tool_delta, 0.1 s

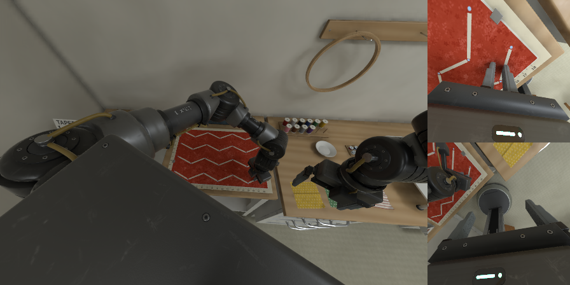R 292 411 105, 0 100 0, 85 0 -53, 110. L 204 689 257, 2 100 3, 38 2 -92, 16. Base. Head 32 56. Camera 1519, 0 83 56, 100 0 0

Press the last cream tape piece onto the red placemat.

R500500500 L510501507500499500500 B500500500
